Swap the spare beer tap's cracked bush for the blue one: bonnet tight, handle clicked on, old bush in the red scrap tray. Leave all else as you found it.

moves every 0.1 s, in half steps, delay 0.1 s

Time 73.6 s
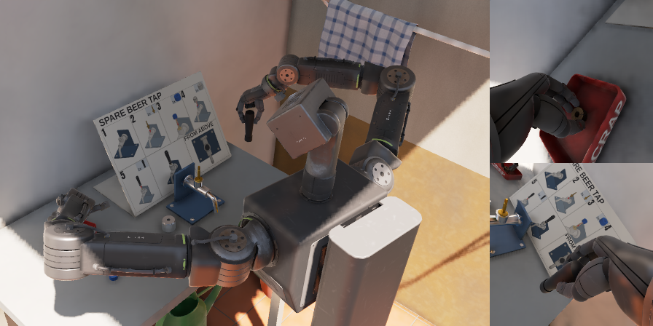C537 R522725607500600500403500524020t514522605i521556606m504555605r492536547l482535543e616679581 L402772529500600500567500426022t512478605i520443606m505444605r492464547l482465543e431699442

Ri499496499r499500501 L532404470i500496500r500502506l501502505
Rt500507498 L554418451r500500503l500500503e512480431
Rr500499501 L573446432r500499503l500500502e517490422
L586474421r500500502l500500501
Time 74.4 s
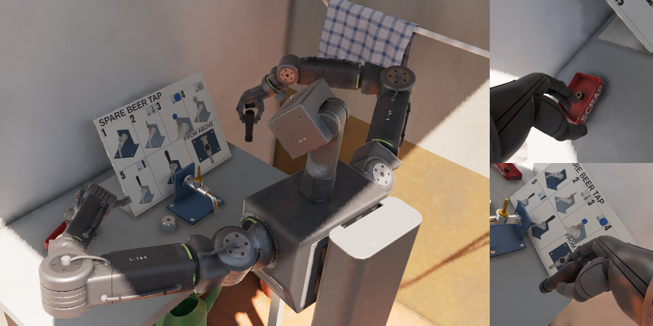C537 R522725607500600500403500524020t514522604i520556606m504555605r492535548l482535544e616679581 L423757510499600501567501426034t512484605i520438606m505438605r492465554l482466549e438701415

Rr500501499 L578530432
Rt501512497m500494498 L564528441r500500501
L548522458
Rt501513497 L528514475
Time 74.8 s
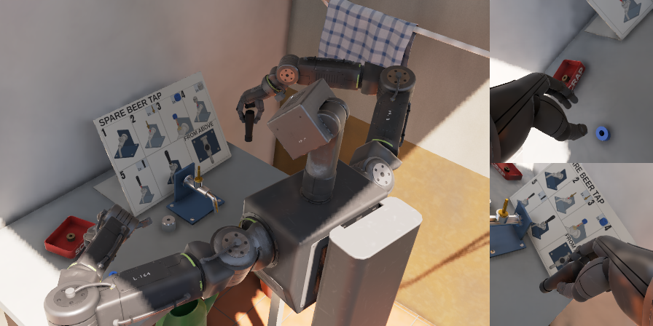C537 R522725607500600500403500524020t514522604i521556605m504555605r492536547l482535543e616679581 L435762499500600500567501425034t512484605i520438606m505438605r492466555l482467550e443706406

hold
hold
hold
Rt500511497m501495498
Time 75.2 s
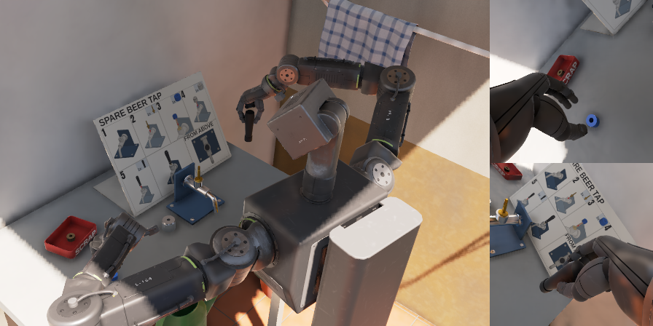C537 R522725607500600500403500524020t514523604i521556605m504555605r492536547l482535543e616679581 L437763497500600500567500425034t512484605i520438606m505438605r492466556l482467550e444706405

Rt500510497i499494498m501496498
Ri499494499
Ri499495499
Rt501512497i499494499m500494498 L501500497
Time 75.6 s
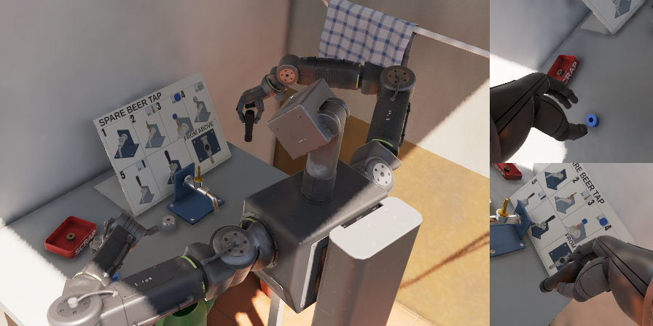C537 R522725607500600500403500524020t514522604i521556606m505555605r492536547l482535543e616679581 L437763497500600500567500425034t512484605i520438606m505438605r492466556l482467550e444706405

Ri499493498
Rt501512497
hold
hold
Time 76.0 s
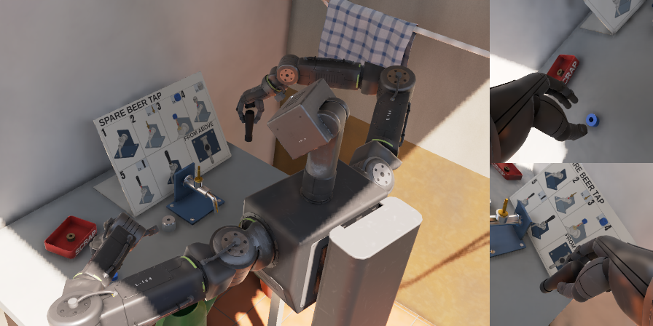C537 R522725607500600500403500524020t514522604i521556605m505555605r492536547l482535543e616679581 L437763497500600500567500425034t512484605i520438606m505438605r492466556l482467550e444706405

L498518501
L495538503
L495554503
L496558502
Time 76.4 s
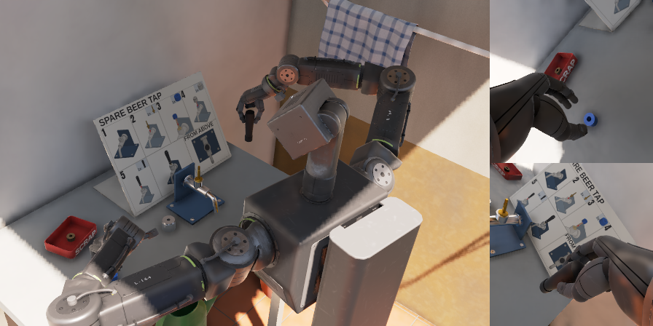C537 R522725607500600500403500524020t514522604i521556605m505555605r492536547l482535543e616679581 L436769497500600500567500425034t512484605i520438606m505438605r492466556l482467550e443706406

L500552500
L502542499
L502526499
hold
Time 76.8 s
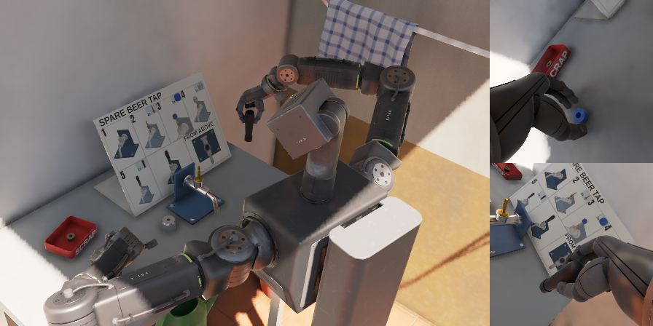C537 R522725607500600500403500524020t514522604i521556605m505555605r492536547l482535543e616679581 L436777497500600500567500425034t512484605i520438606m505438605r492466556l482467550e441707409

hold
L502500499
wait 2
Lt500493500i500506500m500505500
hold
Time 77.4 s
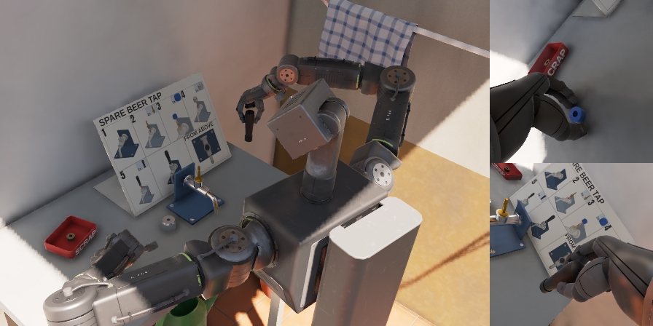C537 R522725607500600500403500524020t514522604i521556605m505555605r492536547l482535543e616679581 L436777497500600500567500425031t512483605i520439606m505439605r492466556l482467550e441707409

Lt500494500i500506500m500505500
Lt500494500i500506500m501505500
Lt500495500i500506500m501505500
Lt500494500i500506500m500505500
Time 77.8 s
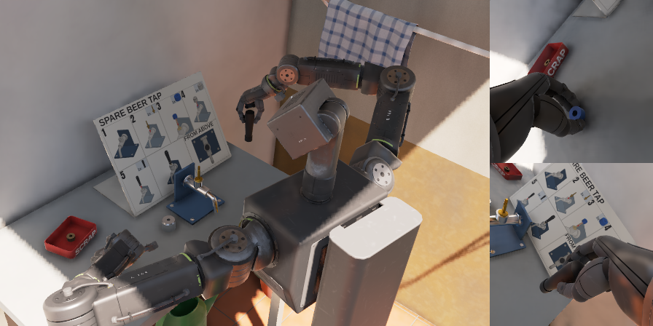C537 R522725607500600500403500524020t514522604i521556605m505555605r492536547l482535543e616679581 L436777497500600500567500425017t512476605i520447606m506445606r492466556l482467550e441707409

Lt500497499i499502499m500501499
Rt502513497 Lt501492497i499503498m500502498r500500499
Lt501488496i499505498m500504498r500500497l500500498
Lt501489497
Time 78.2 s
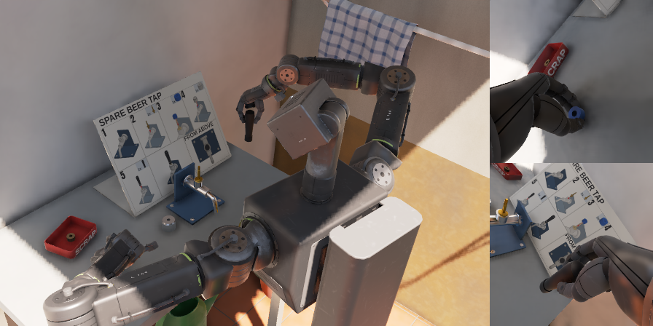C537 R522725607500600500403500524020t514523604i521556605m505555605r492536547l482535543e616679581 L436777497500600500567500425015t513475605i520447605m506446605r492466555l482467550e441707409

L503484501l501500498
Rt501511497i499494499m500495499 L505456506r500500498l501500498
L518430522500506500500r500500498
L538416548500516500500
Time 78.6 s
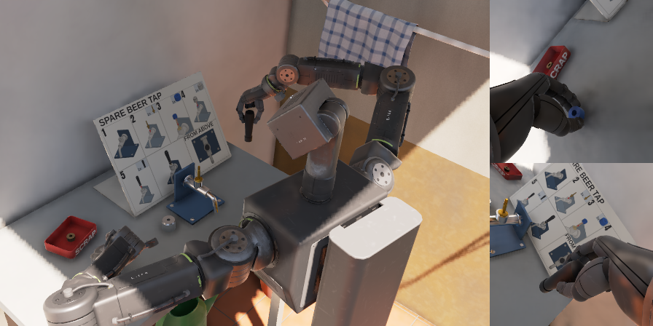C537 R522725607500600500403500524020t514523604i522556606m505555606r492536547l482535543e616679581 L437772499500600500566500425015t513474605i521448606m506446605r492466552l483467547e441706409

Rt500509498i498495499m500496499 L556416575500526500500r500500498l500500498
Rt500507499i498496499m500497499 L567422594500532500500
Rt500506499r500499501l501500501 L574428602500534500500
Rt499505499i499496499r500499502l501500502 L574434604500534500500r500499498l500499499
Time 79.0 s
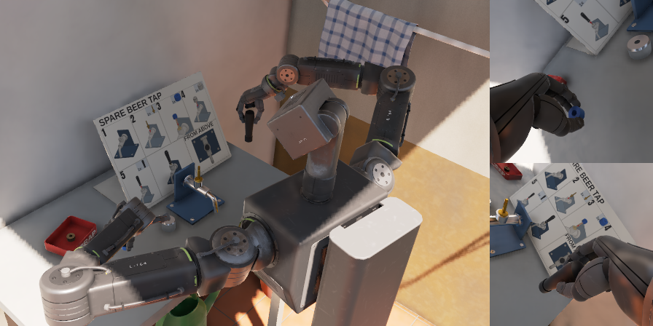C537 R522725607500600500403500524021t514522605i521556606m505555606r492536547l482535543e616679581 L447758513500600500553500415015t513474605i521448606m506446605r492467550l483467545e435700422

Rt499505499i499497499m500498499 L576436603500534500500
Rt499504499r500499502l500499502 L576436603500534500500
Rr500499502l500499502 L577436605502534499500
Rt500506499i500496499m500497499 L577436605502534499500r499499499l500499499e506448618
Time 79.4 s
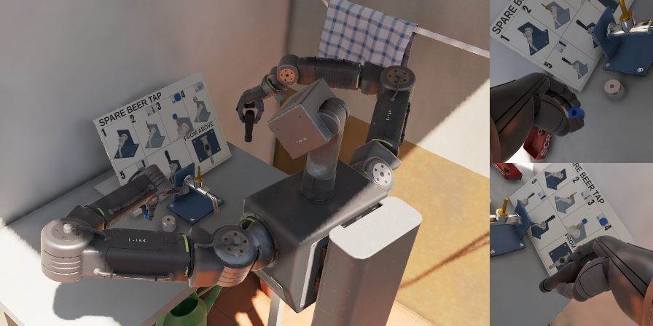C537 R522725607500600500403500524022t513521605i520556606m505555606r492535550l482534546e616679581 L459747531500600499535499406015t513474605i521448606m506446605r492466548l482466544e432692443

Rt500509498i499495499m500496498 L577436605502534499500
Rt501510497m500495498r500501498l500501499 L576436603502534499500
Ri499495499l500501498 L577440605502534499500
L576446607502534499500
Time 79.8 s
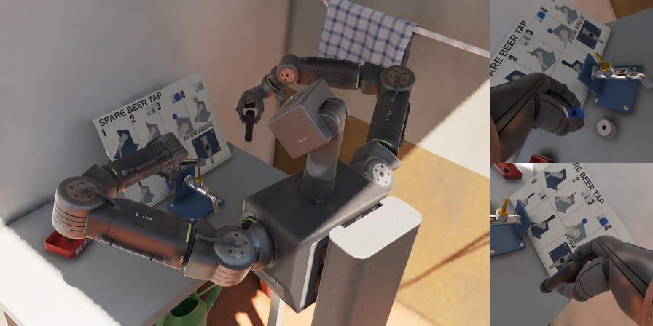C537 R522725608500600500403500524021t514522604i520556606m505555605r492535549l482534545e616679581 L472737549500600499516499401015t512474605i521448606m506446605r491465548l482465543e435684462

Rt501512497i499493498m500495498r499501498l500501498 L574460604502534499500e539480608
Rm500494498 L568480596503534501500e541490600
Rt501513497 L556504575503528501500
Rr500500499 L535526547504518498500
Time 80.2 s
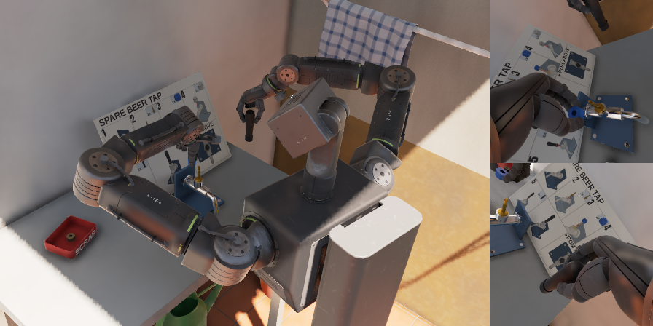C537 R522726608500600500403500524020t514522604i521556605m505555605r491536548l481535543e616679581 L484732566499600499497499400015t513474605i521448606m506446605r491465548l482465543e442682480

L516532523504508498500
L504524507
hold
Rt501511497m500495498
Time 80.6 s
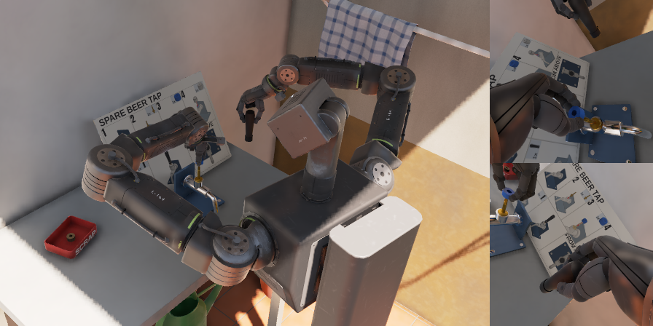C537 R522725607500600500403500524020t514522604i521556605m505555605r491536547l481535543e616679581 L487737569500600500493500400015t513474605i521448606m506446605r491465548l482465543e443684483

Ri499494498 L498500496
hold
hold
Rt501512497 L498502496
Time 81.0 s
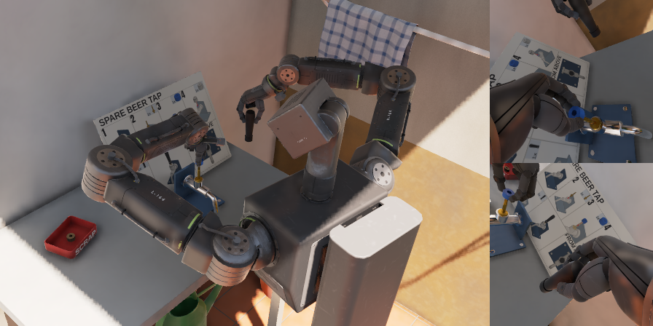C537 R522725608500600500403500524020t514522604i521556605m505555605r491536547l481535543e616679581 L486737569500600500493500400015t513474605i521448606m506446605r491465548l482465543e443685483

L497504495
Rt501513497 L497508495
L500510496
L500512496
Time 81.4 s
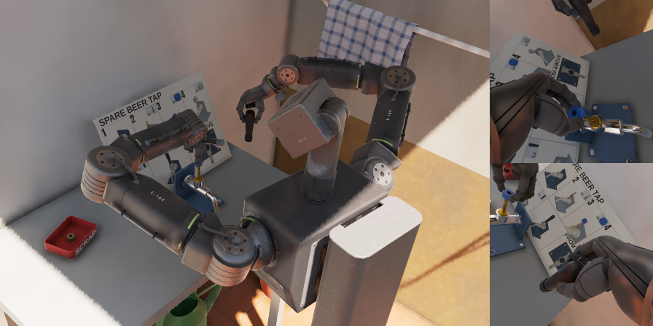C537 R522725608500600500403500524020t514523604i521556605m505555605r491536547l481535543e616679581 L486738569500600500493500400015t512474605i521448606m506446605r491465548l482465543e442685483

L501514497
L501514497
L501514497
L501512497
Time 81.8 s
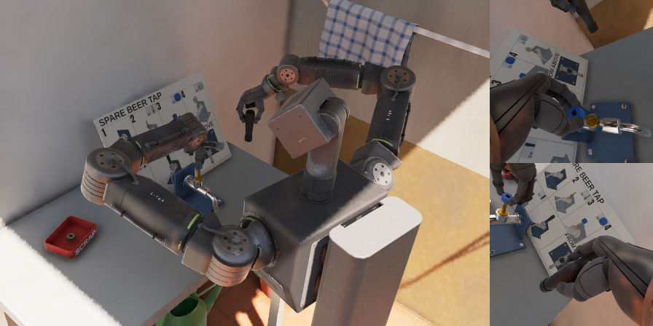C537 R522725608500600500403500524020t514523604i521556605m505555605r491536547l481535543e616679581 L486741569500600500493500400015t513474605i521448606m506446605r491465548l482465543e442687483

L500512496
L498512496
L498514496
L499514498
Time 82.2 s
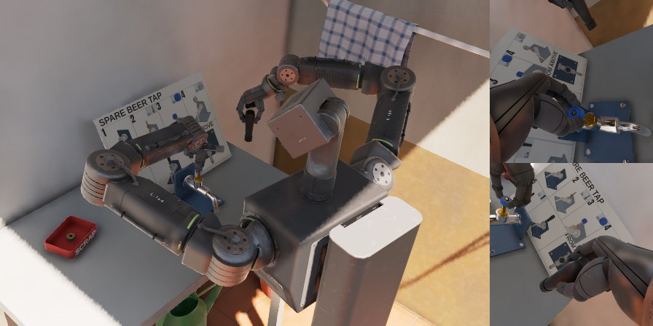C537 R522725608500600500403500524020t514523604i521556605m505555605r491536547l481535543e616679581 L486743569500600500493500400015t513474605i521448606m506446605r491465548l482465543e442688483

L501514497
L501512497
L501512497
L501512497
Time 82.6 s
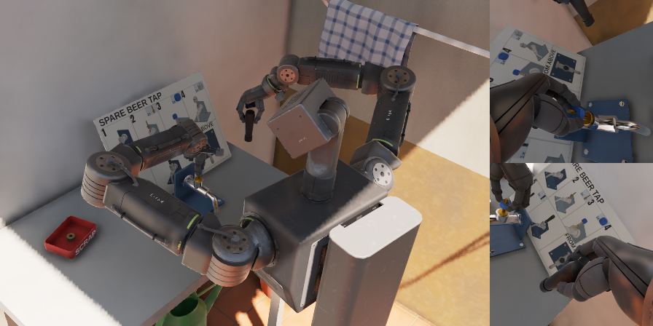C537 R522725608500600500403500524020t514523604i521556605m505555605r491536547l481535543e616679581 L486745569500600500493500400015t513474605i521448606m506446605r491465548l482465543e442689484

L501512497
L500514496
L498514496
L498514496
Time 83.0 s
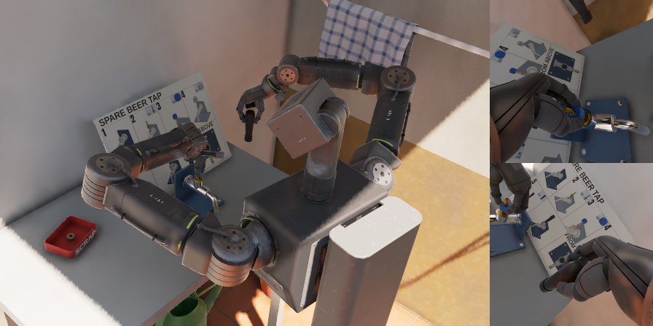C537 R522725608500600500403500524020t514523604i521556605m505555605r491536547l481535543e616679581 L486748569500600500493500400015t513474605i521448606m506446605r491465548l482465543e442691484

L499512498t502491498i498506498m499505498r500499499
hold
hold
hold
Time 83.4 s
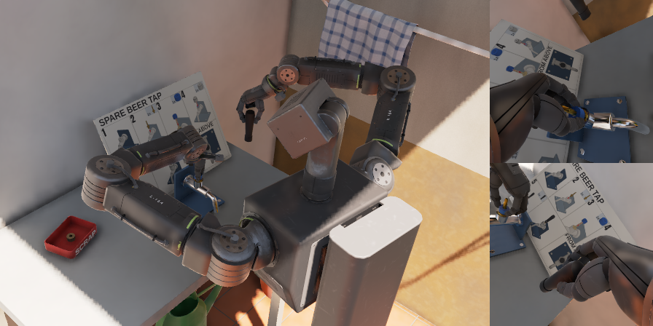C537 R522725608500600500403500524020t514523604i521556605m505555605r491536547l481535543e616679581 L486750569500600500493500400015t513475605i520448605m505447605r491464547l482465543e442692484

hold
hold
Lt500490497
L500498496
hold
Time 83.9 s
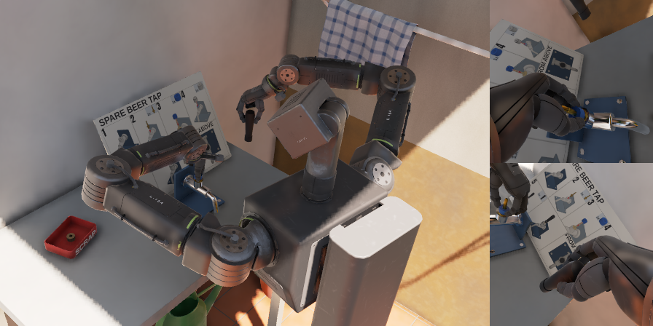C537 R522725608500600500403500524020t514523604i521556605m505555605r491536547l481535543e616679581 L486750569500600500493500400015t513474605i519448605m505447605r491464547l482465543e442692484

L498498496
Le504492503
hold
hold
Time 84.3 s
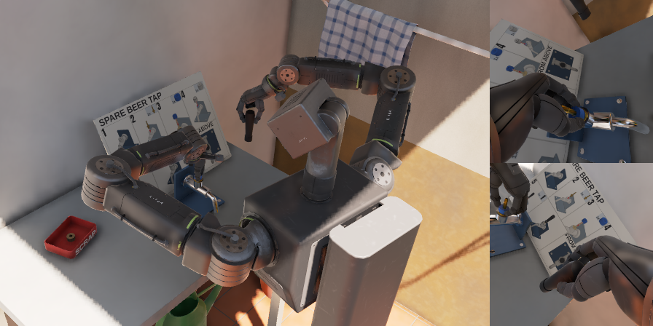C537 R522725608500600500403500524020t514523604i521556605m505555605r491536547l481535543e616679581 L486750569500600500493500400015t513474605i519448605m505447605r491464547l482465543e442691484

Lt499490497m501503499
Lt500495499i500503500m500502500
L500502496t501500500i500500501m499500500
L500500496t501501500i500499500m499500500
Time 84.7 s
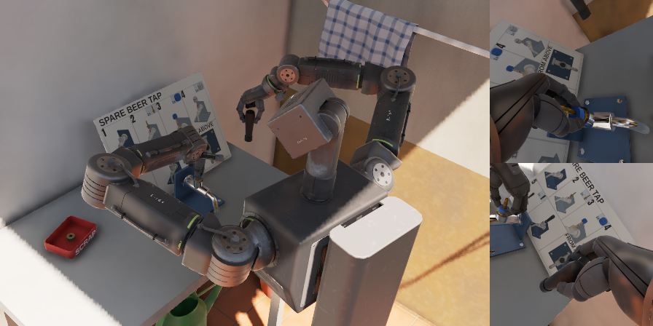C537 R522725608500600500403500524020t514523604i521556605m505555605r491536547l481535543e616679581 L486750569500600500493500400016t513475605i520447606m505446605r491464547l482465543e442690484

L500498496t500502500i500499499m500499499
L499480498500496500500t500502500i500498499m500498500
L499452498500490500500t500503500i500497500m500497500
L484434495500480500500t500508500i500491500m500491500r500501503l500500501
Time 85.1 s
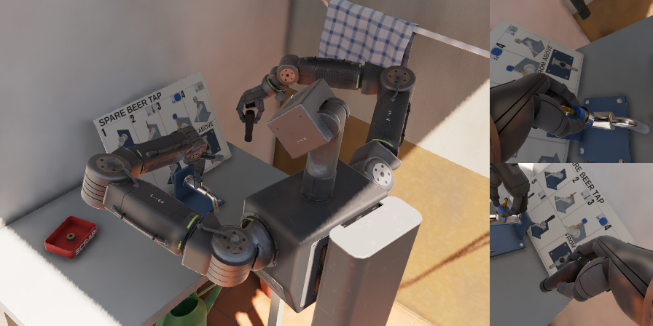C537 R522725608500600500403500524020t514523604i521556605m505555605r491536547l481535543e616679581 L486748569500600500494500400020t513477605i520445605m504444605r491464547l482465543e442689484

L455434491500468500500t500512500i500487500m501486500l500502505
L422462483500458500500t499512500i500488500m501488500r500502504
L399500472500452500500r500501504l500501502
L402536448500450500500r500501504l500500501e474512448
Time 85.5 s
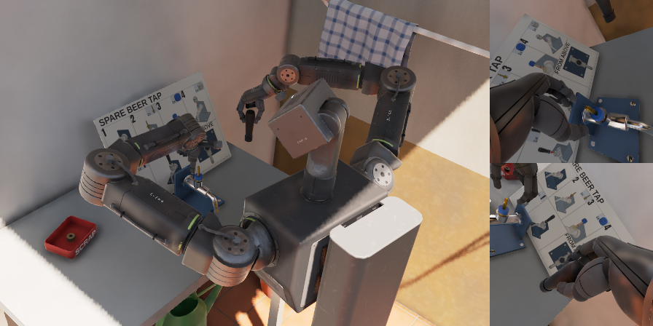C537 R522725608500600500403500524020t514523604i521556605m505555605r491536547l481535543e616679581 L478739567500600500513500401046t513489605i520432606m505431605r492466551l482467547e440686479

L427554418500450500500r500500504l501500501
L462564398499450503500r500500502
L487572394499450503500r500500501l500500501
L502578414498456501500l500500502
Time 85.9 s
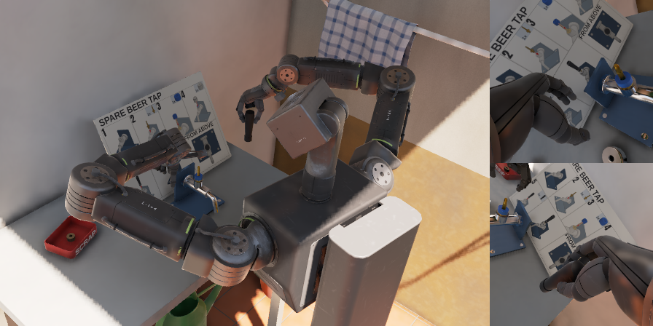C537 R522725607500600500403500524020t514523604i521556605m505555605r491536547l481535543e616679581 L466748555500600500541500409049t512492605i520430606m505430605r492466555l482467548e435689469

L505580444500466500500
L505566470500478500500e500528513
Le502516513
L504516494
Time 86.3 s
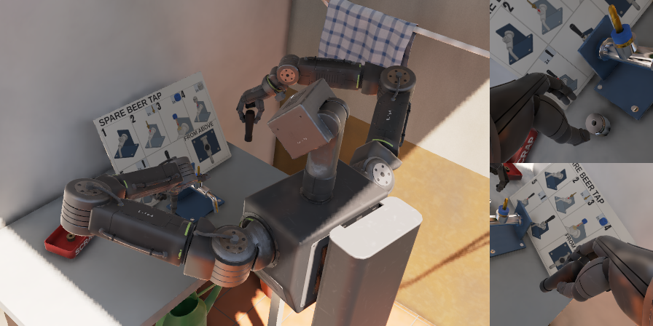C537 R522726608500600500403500524020t514523604i521556605m505555605r491536547l481535543e616679581 L466761546500600501558500419049t512492605i520430606m505430605r492466555l482467550e435695469

hold
hold
L501498497
L499502498t500499499i500501499m500501500
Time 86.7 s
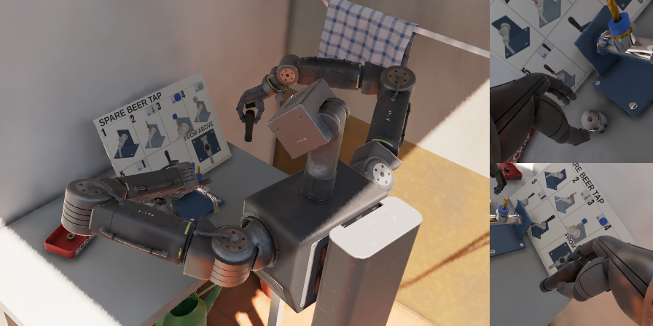C537 R522725607500600500403500524020t514523604i521556605m505555605r491536547l481535543e616679581 L467762545500600500559500419049t512492605i520430606m505430605r492466555l482467550e435695469

L500526500t501498500i500501500m500502500
L500552500t501493500i500504500m500505500r500500498l500500498
L502566499t500499500i500500501m500501500r500500501l501500500
L501564497t500501500i500499500m500499500r500500501
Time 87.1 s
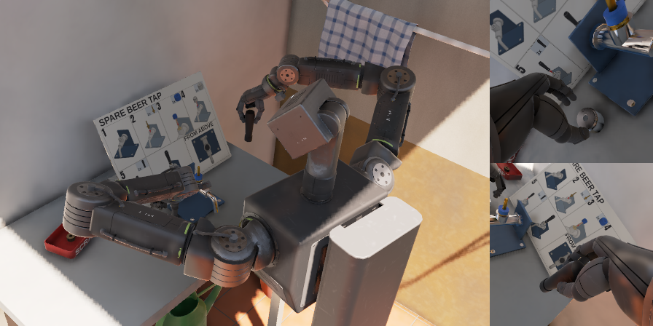C537 R522725607500600500403500524020t514523604i521556605m505555605r491536547l481535543e616679581 L467768546500600500559500419042t513488605i520433606m505433605r492466554l482467549e435699470

L501544497l500500501
L501522497500500500500
hold
hold
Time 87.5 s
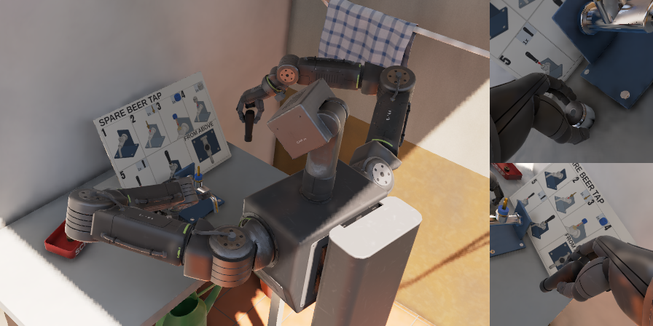C537 R522725607500600500403500524020t514523604i521556605m505555605r491536547l481535543e616679581 L467774545500600500559500419046t513490605i520431605m505431605r492466556l482467550e435703471

hold
Lt500495500i500505500m500505500
hold
Lt500495500i500505500m500505500
Lt500496500i500505500m500505500
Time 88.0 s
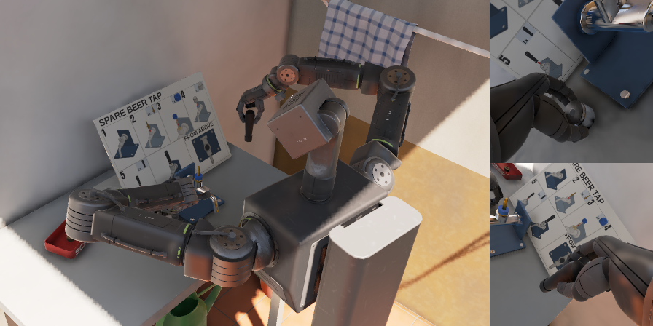C537 R522725608500600500403500524020t514523604i521556605m505555605r491536547l481535543e616679581 L467774545500600500559500419037t513486605i520436605m505436605r492466556l482467550e435703471

Lt500495500i500505500m500505500
Lt500500499i500501500m501500500
Lt500495499i500502500m500501500r500500499
Lt501490498i499504499m500503499r500500498l501500498
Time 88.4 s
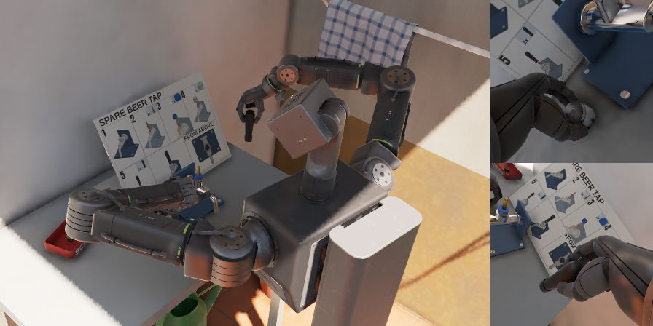C537 R522725608500600500403500524020t514523604i521556605m505555605r491536547l481535543e616679581 L467774545500600500559500419035t513485604i520438606m506437605r492466555l482467550e435703471

Lt501488498i499505499m499505499r500500497
Rt500513496i499494499 Lm500505498l501500498
L499486498t501488498i500507499m500506498r500500498l501500498e500484500
L499464498r500500498
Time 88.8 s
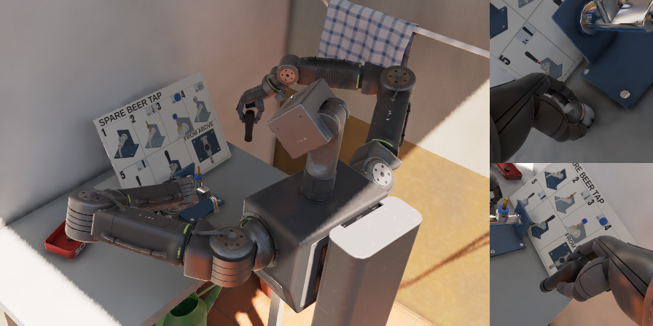C537 R522725608500600500403500524020t514523604i521557606m505555605r491536547l481535543e616679581 L466774545500600500559500419033t513484604i520438605m505438605r492467553l483467548e435703471

L502438499500490500500r500500498l500500498
Rt500511497 L504414498500476500500e511438513
L504396500500464500500i499506499r500500498l500500498e524406526
L504386503500456500500e535380529
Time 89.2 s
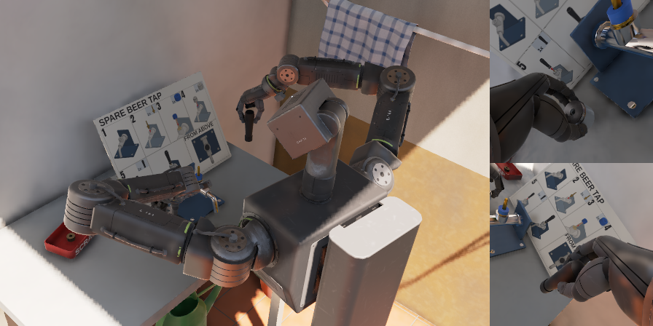C537 R522725607500600500403500524020t513523604i521557606m505556605r491536547l481535543e616679581 L467762546500600500567500426033t513484604i521439606m505438605r492467550l482467546e436693472

L507384505498454501500r500500498l500499498e552364532
L509382509498452501500e567358531
Rt501511497 L513384513498452501500e583360532
L519384520500452500500r500499499l500499499e598366529
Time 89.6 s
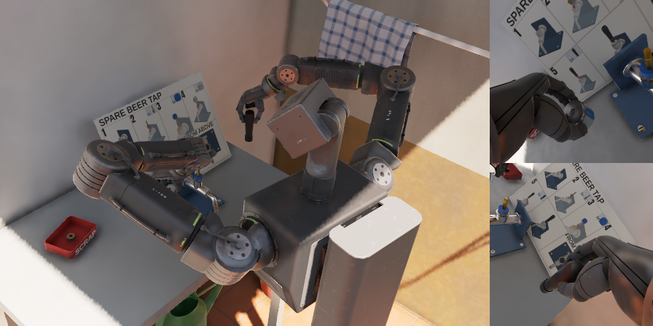C537 R522725608500600500403500524020t513523604i521556606m505555605r491536547l481535543e616679581 L468742547500600500584500446033t513484604i520439606m505438605r492467549l482466544e446670477

L530394532500452500500e613380537
L541408546500452500500e629398552
L556434562500454500500e641426572
L565468575501454502500r499499499l500499500e634466589
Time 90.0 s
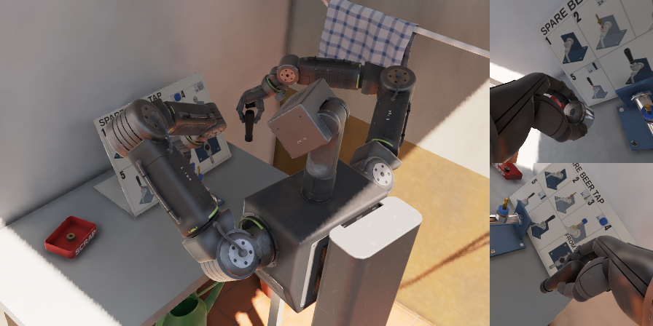C537 R522725607500600500403500524020t513523604i521556606m505555605r491536547l481535543e616679581 L474727555501600500596499472033t513484604i520439606m505438605r492466548l482465543e466652485

L567504576501454502500e605514602
L559536569501454502500e589544601
L545556549500454500500e577550587
L528564529502454499500e568546569
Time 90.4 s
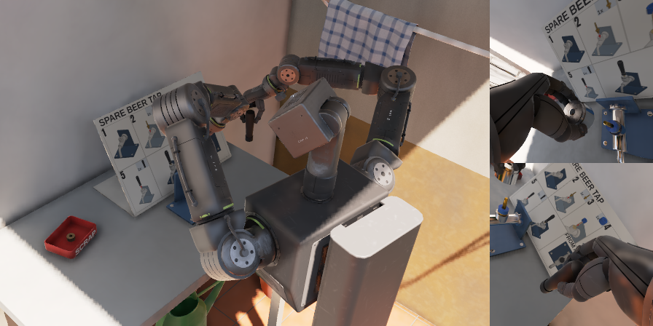C537 R522726608500600500403500524020t513523604i521556606m505555605r491536547l481535543e616679581 L484730567500600499600500499033t513484604i520439606m505438605r491465547l482465543e483656501

L514560511503462501500e547538550
L505550502e521532532
L501534497e503524519
L498518496
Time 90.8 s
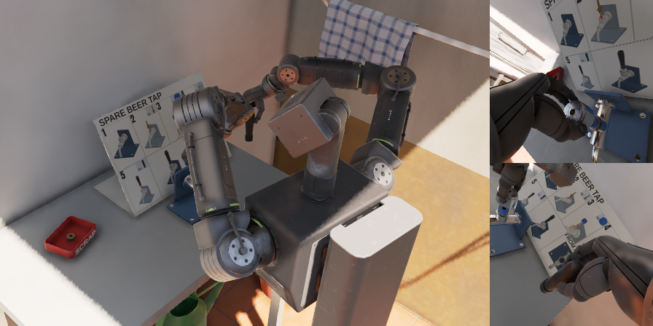C537 R522725608500600500403500524020t513523604i521556606m505555605r491536547l481535543e616679581 L486740569500600500599500516033t513484604i520439606m505438605r491465547l482465543e489661508

hold
hold
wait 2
L501502497
L502504499
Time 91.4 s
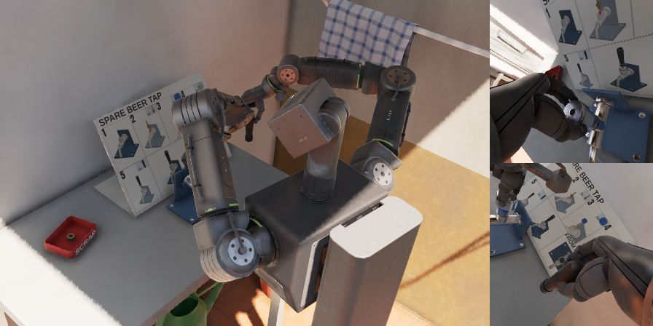C537 R522725608500600500403500524020t513523604i521556606m505555605r491536547l481535543e616679581 L486741569500600500599500516033t513484604i520439606m505438605r491465547l482465543e488662508

L502508499
L501510497
L500512496
L500512496
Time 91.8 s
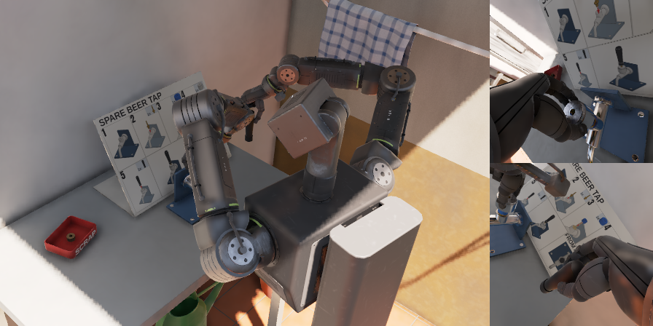C537 R522725608500600500403500524020t513523604i521556606m505555605r491536547l481535543e616679581 L486742569500600500599500516033t513484604i520439606m505438605r491465547l482465543e489663509

L500512496e490516507
L501512497
L501512497
L499510498
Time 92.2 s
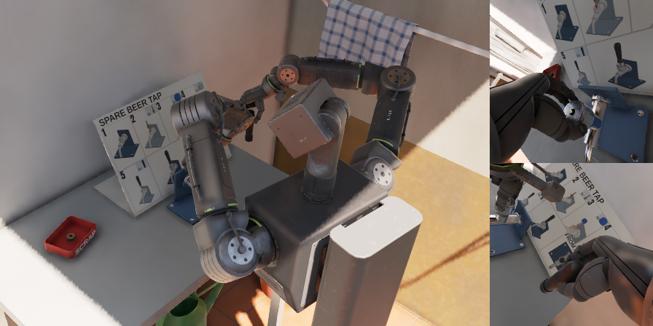C537 R522725608500600500403500524020t513523604i521556606m505555605r491536547l481535543e616679581 L486745569500600500599500516033t513484604i520439606m505438605r491465547l482465543e487664510

L498510496
L498512496
L500514496
L501498497
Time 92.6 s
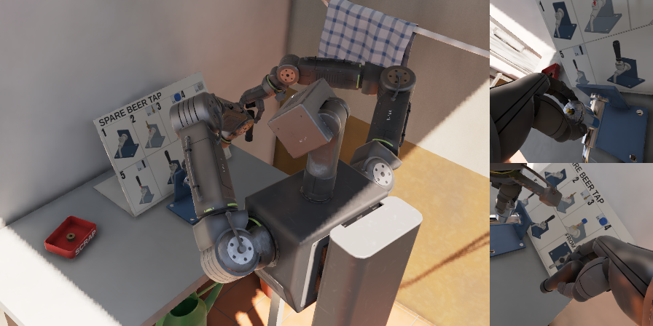C537 R522725608500600500403500524020t513523604i521556606m505555605r491536547l481535543e616679581 L486746569499600500599501516033t513484604i520439605m505438605r491465547l482465543e487665510

hold
L499488498
L500494496
Rt502511497
